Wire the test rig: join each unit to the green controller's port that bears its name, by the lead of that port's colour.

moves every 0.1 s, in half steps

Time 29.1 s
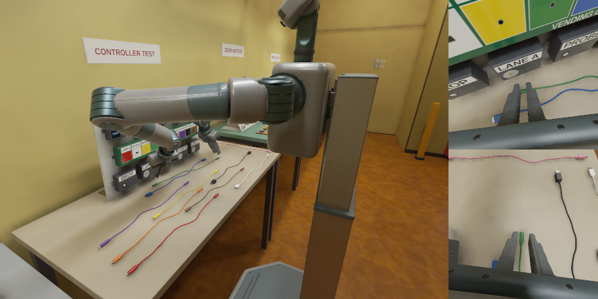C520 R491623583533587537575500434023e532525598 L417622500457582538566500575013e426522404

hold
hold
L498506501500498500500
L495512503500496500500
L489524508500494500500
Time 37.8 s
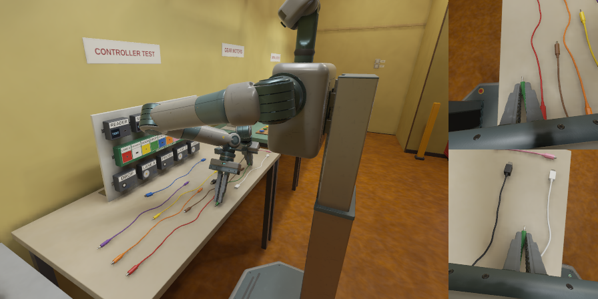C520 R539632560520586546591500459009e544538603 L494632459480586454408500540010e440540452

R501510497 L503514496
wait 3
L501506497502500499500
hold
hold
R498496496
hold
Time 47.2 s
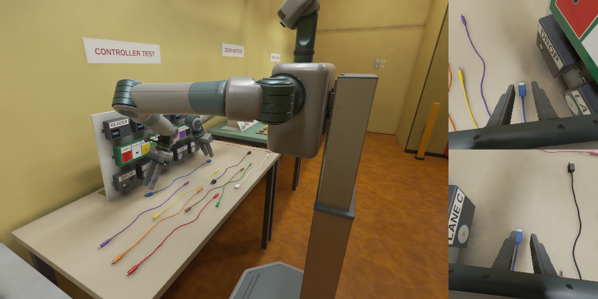C520 R479623572527587542584500445030e525536591 L415625479466587464427500568037e430519432

R502498499
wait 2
R499504503 L504504498500504500494
R499512507 L505510497500506500500
R497526511500498500500 L507522496500510500500
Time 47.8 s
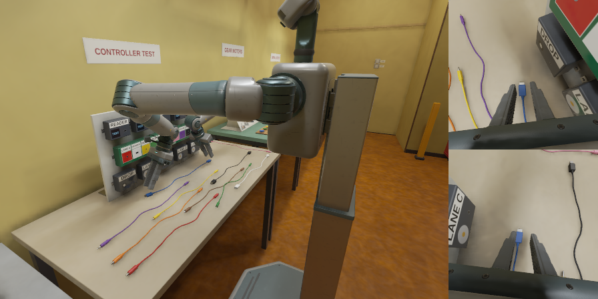C520 R479624572527587542584500445030e525537591 L415625478465587465428500570031e430520432

R494536515 L509530495500510500500
R495540512 L509534495498510501500
R497536506501498502500 L507532496
R499526503 L504524500
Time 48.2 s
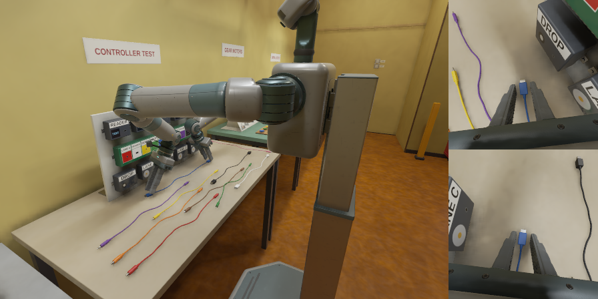C520 R478631574527587542584500446030e525540590 L416631478463587466432500573031e430523432

R500516500 L502516499
L502508499
hold
hold
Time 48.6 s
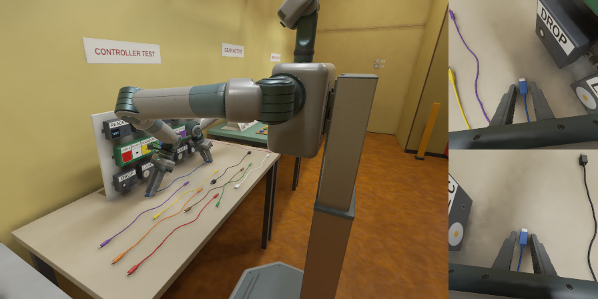C520 R478633575526587543584501446030e525541590 L416633478463586466432500574031e430525433

hold
hold
hold
L501496497
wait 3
R502498499500500500470 L502498499500500500470
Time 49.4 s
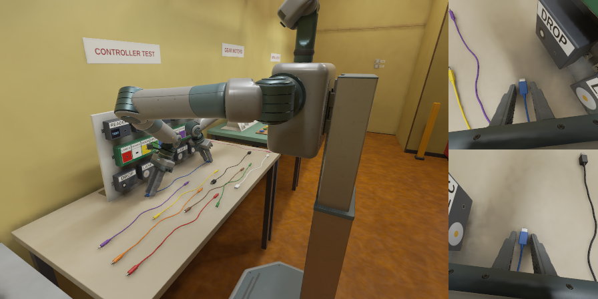C520 R478633575526587543584501446028e525541590 L416633478463586466432500574031e430525433

hold
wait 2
L502496499
R501490497500498500500 L502490499500502500500
R500478496500492500500 L504480498500506500500
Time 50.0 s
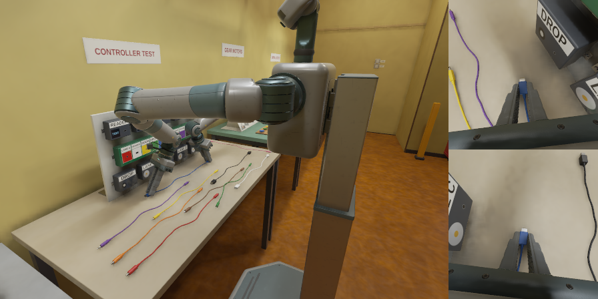C520 R478633575526587543584501446017e525541590 L416633478463587466432500574017e430524433

R496454489500480500500 L508460493500514500500
R493432479500466500500 L515438490500526500500
R484412463500452500500 L518414483500536500500
R476400452500440500500 L522398479500546500500
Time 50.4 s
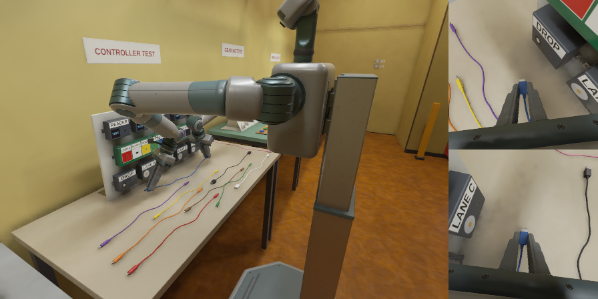C520 R476623572518587546592501462017e525535591 L418624477459587471443500582017e429517428

R466396441502434499500 L521386475500550500500
R457398437501432497500 L516382475500552500500
R447406433499432498500 L506380478499552498500e503402418
R439412431499432498500 L498382483499552498500e509404417
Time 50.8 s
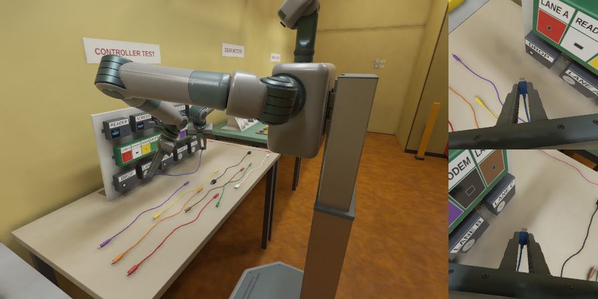C520 R469606561500587550600500501017e521523590 L420604473452587485470499595017e428501415

R433422427500432500500 L487386489500552500500e515412414
R426430424500430500500 L481390494500550500500
R421440418500430500500 L478396501500550500500
R415444412498430501500 L477398508500550500500
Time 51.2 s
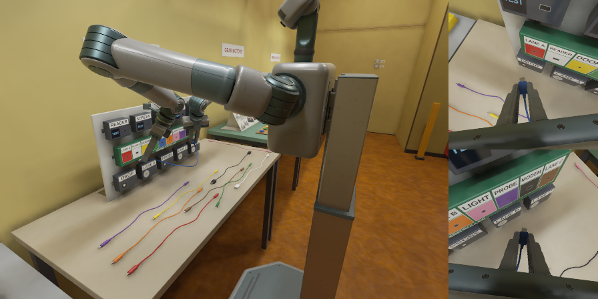C520 R457594549480587546591499540017e516513586 L417586472450587500500500600017e431486400

R411450405498432501500 L480402513500550500500
R411454400498432501500 L489404517500548500500e526452435
R415464403500436500500 L497408520501546502500e527454444
R421476413500442500500 L506412519501544502500
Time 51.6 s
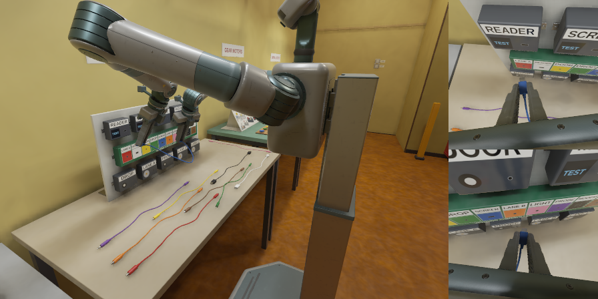C520 R441587533465587534569499573017e510508579 L414570474453587514528499596017e435477387

R432492434499452503500 L509424516500538500500
R446504459499464503500 L508436514500530500500
R465512482499478503500 L506456511500520500500
R480512497 L504472507
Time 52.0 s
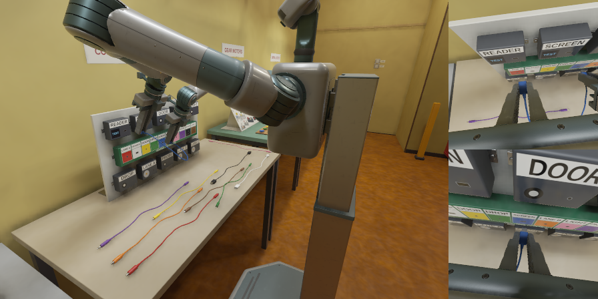C520 R431587524457587525550499587017e507508575 L415558477456587524546499589017e438473381

R492508502498496501500
L503494501500502500500
hold
hold
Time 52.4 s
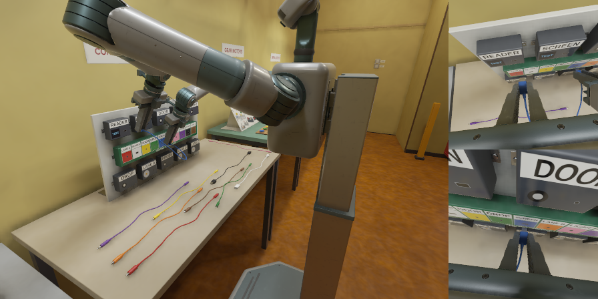C520 R429588524456587524548500588017e507509575 L415557477457587524548499588017e439473380

hold
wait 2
L504498503
R505498502 L506498503
hold
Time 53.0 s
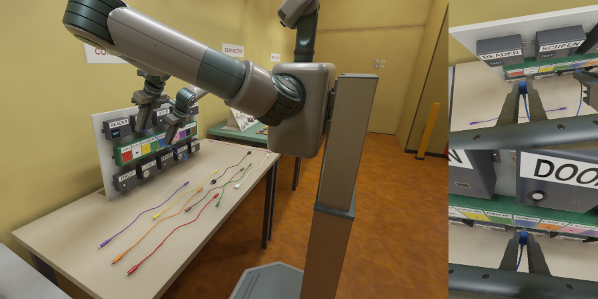C520 R429588524457587524548500588017e507509575 L415557477457587524548499588017e439473380

hold
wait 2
R499496503
R497496504
R494494506
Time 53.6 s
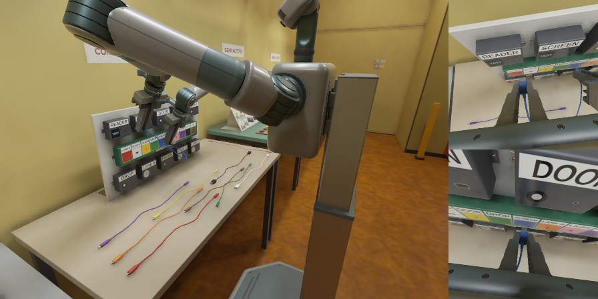C520 R429588524457587524548500588017e507509575 L416557477457587524548499588017e439472380

R494496506
R492496507
R492498507
R489498508
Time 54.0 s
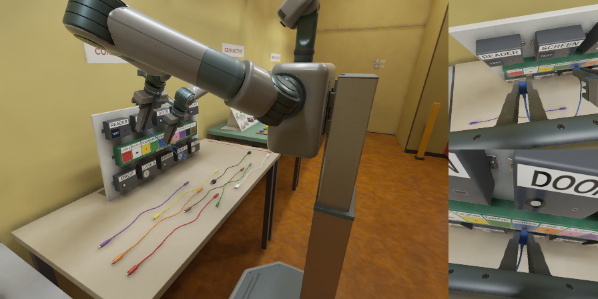C520 R427587525457587524548500588017e507509575 L416557477457587524548499588017e439472380

R487498509
R482496512501500502500
R477498517
R476498518
